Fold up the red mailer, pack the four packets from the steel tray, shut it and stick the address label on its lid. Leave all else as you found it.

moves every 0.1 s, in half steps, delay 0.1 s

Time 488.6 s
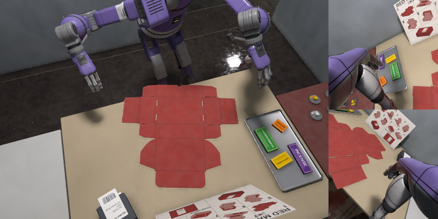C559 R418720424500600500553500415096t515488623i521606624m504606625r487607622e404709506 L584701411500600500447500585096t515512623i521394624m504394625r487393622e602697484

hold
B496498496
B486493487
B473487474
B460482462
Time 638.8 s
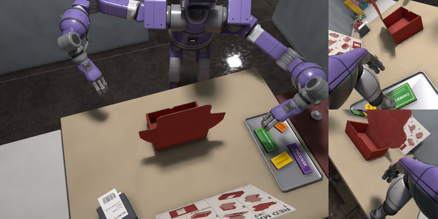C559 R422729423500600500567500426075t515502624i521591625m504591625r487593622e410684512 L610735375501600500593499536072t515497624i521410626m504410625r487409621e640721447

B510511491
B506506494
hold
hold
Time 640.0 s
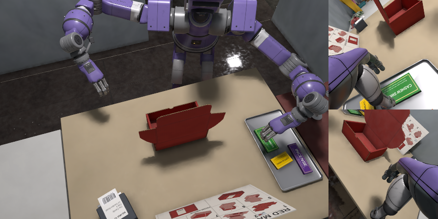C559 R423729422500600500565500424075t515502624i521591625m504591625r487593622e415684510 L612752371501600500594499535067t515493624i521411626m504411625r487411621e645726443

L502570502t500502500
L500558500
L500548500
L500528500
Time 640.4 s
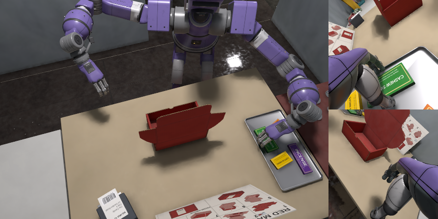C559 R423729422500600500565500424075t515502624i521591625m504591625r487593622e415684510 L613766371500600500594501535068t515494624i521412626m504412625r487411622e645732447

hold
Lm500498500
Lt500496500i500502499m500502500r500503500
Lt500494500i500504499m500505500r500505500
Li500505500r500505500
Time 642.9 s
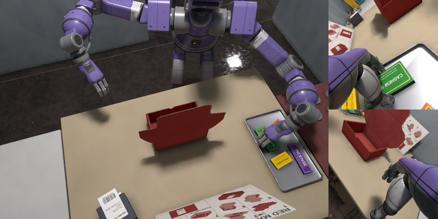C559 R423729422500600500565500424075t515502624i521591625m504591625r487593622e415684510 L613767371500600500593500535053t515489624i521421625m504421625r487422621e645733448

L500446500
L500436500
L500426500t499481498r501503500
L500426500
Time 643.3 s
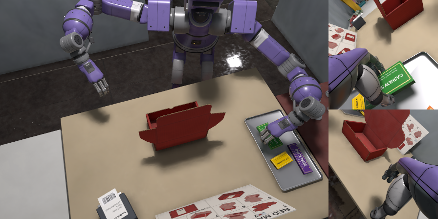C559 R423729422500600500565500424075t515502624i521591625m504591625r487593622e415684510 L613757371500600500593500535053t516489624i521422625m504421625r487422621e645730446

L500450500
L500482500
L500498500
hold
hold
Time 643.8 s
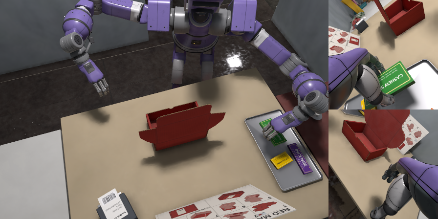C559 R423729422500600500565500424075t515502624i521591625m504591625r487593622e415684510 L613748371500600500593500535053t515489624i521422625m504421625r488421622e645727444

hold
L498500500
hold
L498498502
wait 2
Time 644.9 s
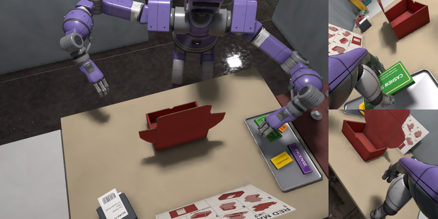C559 R423729421500600500565500424075t515502624i521591625m504591625r487593622e415684510 L605745376500600500589500545053t515490624i521422625m504421625r488421622e648726448

L400452565500460502500
L398454565498462502500
L400454563498462502500
L398454563500460502500
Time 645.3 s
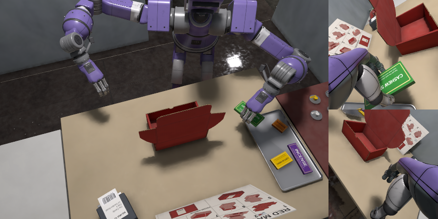C559 R423729422500600500565500424075t515502624i521591625m504591625r487593622e415684510 L584735389501600499573500568053t515490624i521422625m504421625r488421622e649724448

L396454561500458502500
L395460555500458502500e420462406
L391472537500456502500e410434405
L383486520500450502500e394418406
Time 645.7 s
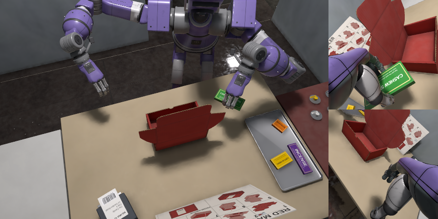C559 R423729422500600500565500424075t515502624i521591625m504591625r487593622e415684510 L563726401501600498550501586053t515489624i521422625m504421625r488421622e636721432

L385508494500448502500e385422421
L386524472498448502500e389418441
L391538457498448502500e389418457
L392544451498450502500e382424470
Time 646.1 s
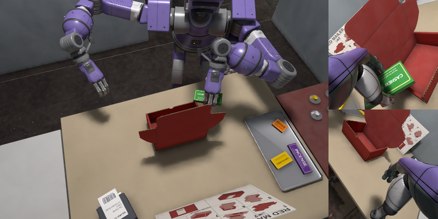C559 R423729422500600500565500424075t515502624i521591625m504591625r487593622e415684510 L540727401501600498517502599053t515489624i521422625m504421625r488421622e614705415

L396552448500452502500e376432483
L407556453498456502500e379444494
L432568465498466502500e407472500
L460580478498480504500e442512500
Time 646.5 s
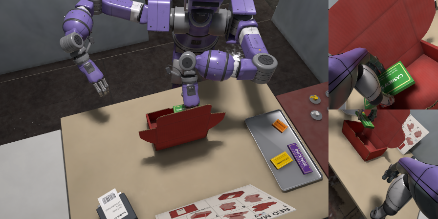C559 R423729422500600500565500424075t515502624i521591625m504591625r487593622e415684510 L518737391502600497482503598053t515489624i521422625m504421625r488421622e588690411

L483588490500490504500
L496590496
L500584500
L500574502
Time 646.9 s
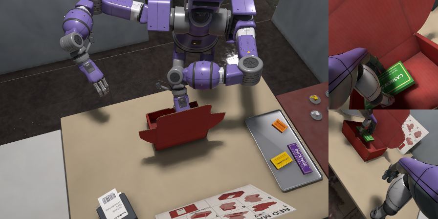C559 R423729422500600500565500424075t515502624i521591625m504591625r487593622e415684510 L513754387501600497472503596053t515489624i521422625m504421625r488421622e580696411

L500558502
L500542500e496518500
L500520500
L500506500
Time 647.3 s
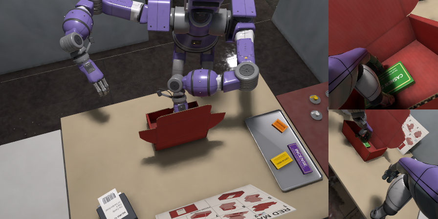C559 R423729422500600500565500424075t515502624i521591625m504591625r487593622e415684510 L513767388501600497472503596053t515489624i521422625m504421625r488421622e579703410

hold
hold
Lt500490500i500505500m501503500r500501500
Lt500499500i500500501m500501500r500501500
Lt500501500i500499500m500499500r500499500
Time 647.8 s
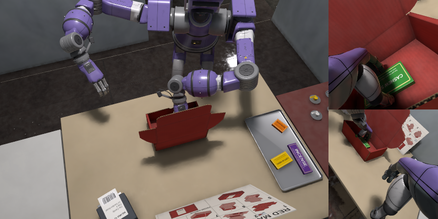C559 R423729422500600500565500424075t515502624i521591625m504591625r487593622e415684510 L513767387501600497472503596053t515490624i521421625m504421625r488421622e579703410

Lt500502500i500499500m500498500r500498500
Lt500503500i500498500m500498500r500498500
Lt500504500i500498500m500498500r500497500
Lt500510500i500490500m500492500r500491500
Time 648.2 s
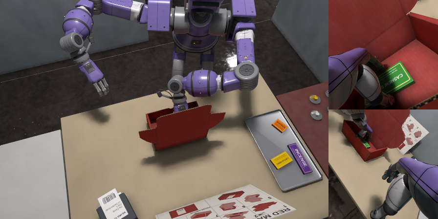C559 R423729422500600500565500424075t515502624i521591625m504591625r487593622e415684510 L513767387501600497472503596057t515490624i522419626m504419625r488419622e579703410

Lt500512500m500491500r500490500
Lt500512500
Lt500508499
hold
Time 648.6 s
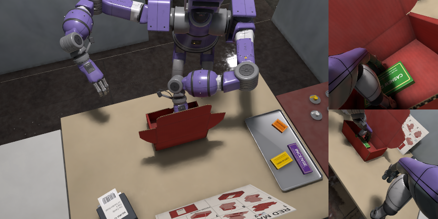C559 R423729422500600500565500424075t515502624i521591625m504591625r487593622e415684510 L513768387501600497472503596075t515500625i522409626m504410625r488409622e579703410

Lt500502499
Lt501500500
Lt501499500
L500488500t501498500
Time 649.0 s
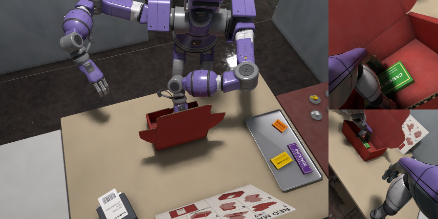C559 R423729422500600500565500424075t515502624i521591625m504591625r487593622e415684510 L513768388501600497472503596079t515503624i522409626m504409625r488408622e579703410

L500462500t500497500
L498430502t500496501
L497406506e502448502
L505394514i499498500r500502500e510440503
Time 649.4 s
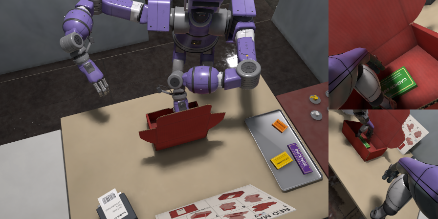C559 R423729422500600500565500424075t515502624i521591625m504591625r487593622e415684510 L513758388501600497472503596075t515499624i522409626m504409625r488408622e580699410

L522392520t500493500i499501500m500502500e523434504
L553418529500496498500t499500500i500500499m500501500r500501500e545424511
L590454539500494500500t499499500i500502500m500501500e578418518
L617488546502494500500t500496500i500501500m500502500e603450520
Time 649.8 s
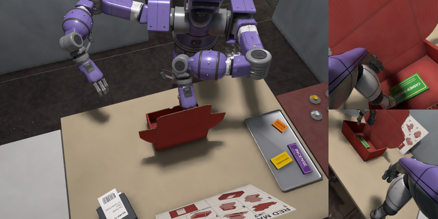C559 R423729422500600500565500424075t515502624i521591625m504591625r487593622e415684510 L520739393501600496471504596071t515496625i521409625m504410625r488410622e585685412

L627498545504494500500t500500499m500501500e615478522
L632504533504492500500t500498500i500502500m500501500e622496530
L634504512502492500500t500502500i500501500m500499500
L629502481502492500500
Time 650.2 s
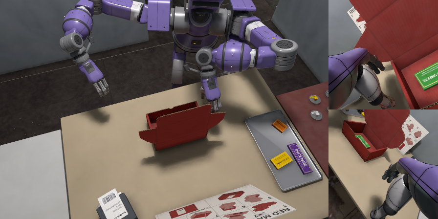C559 R423729422500600500565500424075t515502624i521591625m504591625r487593622e415684510 L546738401500600497466503594068t515494625i521411626m504411625r488410622e608679417

L622502451504492498500
L613502428502492498500e599524558
L606502417502492500500e582524556
L605500411500492500500e565526550
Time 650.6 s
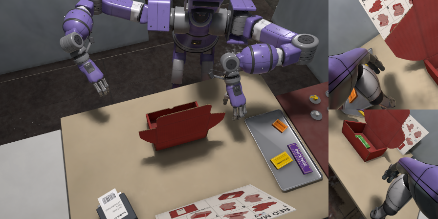C559 R423729422500600500565500424075t515502624i521591625m504591625r487593622e415684510 L571739390501600498462502592069t515495625i521411626m504411625r488410622e633683428

L605500409500492500500
L603500411500492500500
L603500411500492500500
L603498409500492500500
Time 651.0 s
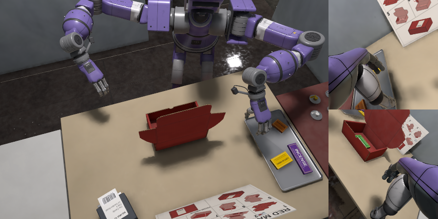C559 R423729422500600500565500424075t515502624i521591625m504591625r487593622e415684510 L592738372500600500456500590069t515495625i521411626m504411625r488410622e644688437

L603498409498492500500e502504502
L599502411498492498500e495500494
L597508412498494498500
L581534425500494500500
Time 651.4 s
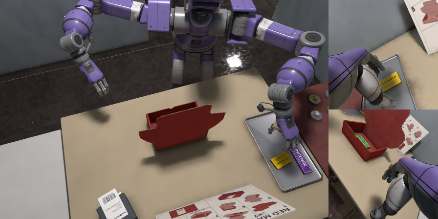C559 R423729422500600500565500424075t515502624i521591625m504591625r487593622e415684510 L614738354500600500451500587069t515495625i521411626m504411625r488410622e645690439

L549570453
L520574480
L503542494
hold
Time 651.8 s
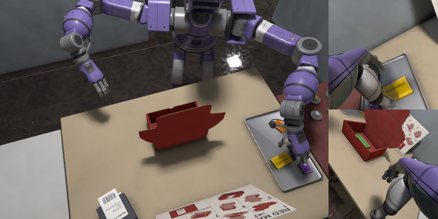C559 R423729421500600500565500424075t515502624i521591625m504591625r487593622e415684510 L624750346500600501450499586069t515495625i521411626m504411625r488410622e643695435

hold
hold
L498500500
L498504500
L498528500
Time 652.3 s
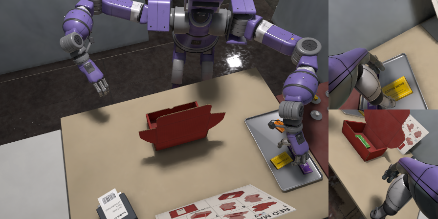C559 R423729422500600500565500424075t515502624i521591625m504591625r487593622e415684510 L623751345500600500450500586069t515495625i521411626m504411625r488410622e643695435

L500556500e498516496
L500566500e495514494
L500560500
L500550500
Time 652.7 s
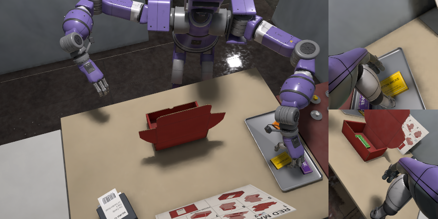C559 R423729422500600500565500424075t515502624i521591625m504591625r487593622e415684510 L623761345500600500450500587069t515495625i521411626m504411625r488410622e643698434

L502542500
L500524500
hold
hold
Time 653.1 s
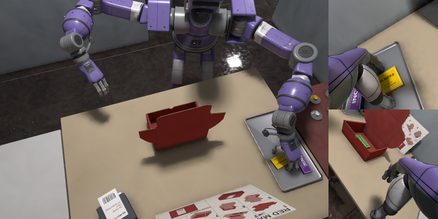C559 R423729422500600500565500424075t515502624i521591625m504591625r487593622e415684510 L623767345500600500450500586069t515495625i521411626m504411625r488410622e642701434

Lt500499500i500501500m500503500r500502500
Lt500497500i500503500m500505500r500504500
Lr500504500
Lt500496500i500504500m500505501r500504500
Lt500496500i500504500m500505501r500504500
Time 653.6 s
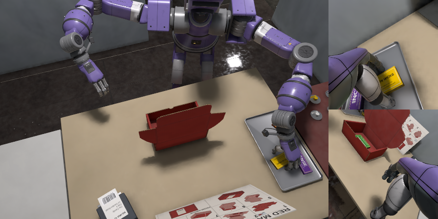C559 R423729422500600500565500424075t515502624i521591625m504591625r487593622e415684510 L623767345500600500450500586065t515494625i521413626m504414625r488413622e642701434

Lt500496500i500504500m500505500r500505500
Lt500496500i500504500m500505500r500505500
Lt500496500i500504500m500505500r500505500
Lt500496500i500505500m500505500r500505500
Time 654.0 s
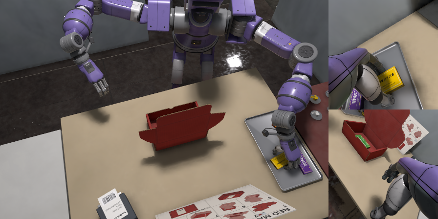C559 R423729422500600500565500424075t515502624i521591625m504591625r487593622e415684510 L623767345500600500450500586057t515490625i521417626m504419625r488419622e642701434

Lt500496500i500505500m500505500r500505500
Lt500496500i500505500m500505500r500505500
Lt500495500i500505500m500505500r500506500
Lt500500499i500505500m500505500r500506500
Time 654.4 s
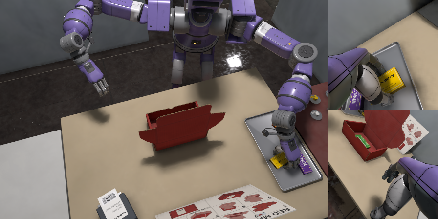C559 R423729422500600500565500424075t515502624i521591625m504591625r487593622e415684510 L623767345500600500450500586050t515488625i521421626m504424625r488425622e642701434

Li500506500m501500500r500500499
Li500506500
Li500506500
Lt500499501i500507500
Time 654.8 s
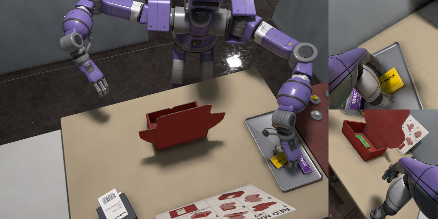C559 R423729422500600500565500424075t515502624i521591625m504591625r487593622e415684510 L623767345500600499450501586049t515489624i521425626m504425625r488426621e642701434

Lt500495500i500503499m500501499
Lt500488499i500506498m500503499
Lt501481498i500509498m500505499r500501500
Lt501481498i500512498r500502500
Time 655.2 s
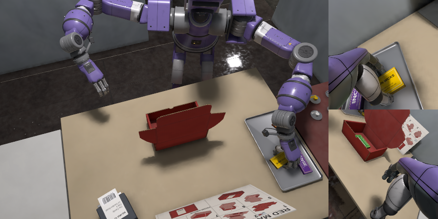C559 R423729422500600500565500424075t515502624i521591625m504591625r487593622e415684510 L623767345500600499450501586046t515487624i521426625m505425625r488425621e642701434

Lm500506499
Li500513498
Lr500503500
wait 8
L500502502
L500486502
L500468502
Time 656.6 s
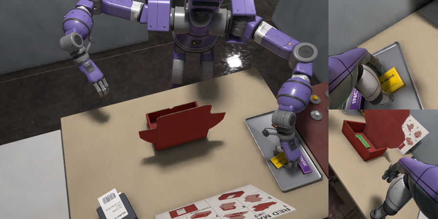C559 R423729422500600500565500424075t515502624i521591625m504591625r487593622e415684510 L623767345500600500450500586044t515486624i521427626m504426625r487426622e642701434

L500448500
L500438500
L500430500
L500426500e502468504
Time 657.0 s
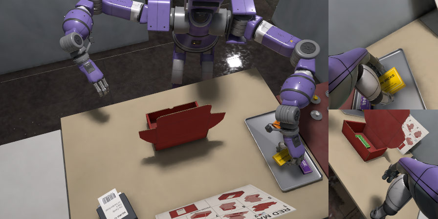C559 R423729422500600500565500424075t515502624i521591625m504591625r487593622e415684510 L623756345500600500450500586044t515486624i521427626m504426625r487427622e643698435

L498450500
L498480500
hold
hold
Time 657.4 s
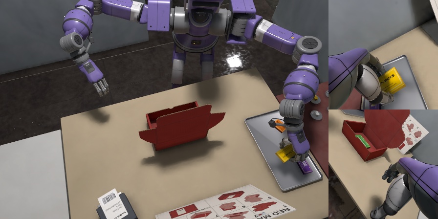C559 R423729422500600500565500424075t515502624i521591625m504591625r487593622e415684510 L623748345500600500450500586044t515486624i521427626m504426625r487427622e643694435

L461496534500502500500
L421490569498506500500
L400486587498508498500
L401486589500506500500e505490508
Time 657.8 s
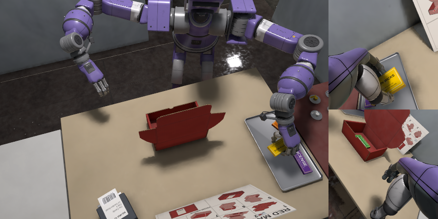C559 R423729422500600500565500424075t515502624i521591625m504591625r487593622e415684510 L613747354500600499452501588044t515486624i521427626m504427625r487427622e645693437

L404488584502506500500e496484498
L402486587500506500500e489482491
L402488587500508500500
L398486587500508500500
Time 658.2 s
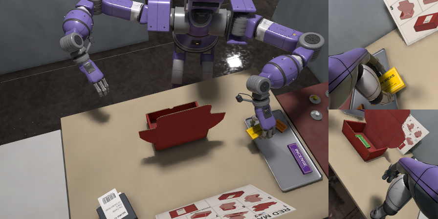C559 R423729422500600500565500424075t515502624i521591625m504591625r487593622e415685510 L593744372501600498456502590044t515486624i521427626m504427625r487427622e645691438

L398486587502506500500
L400488587502506500500e445474455
L400488585502508500500e435468452
L398486581500508500500
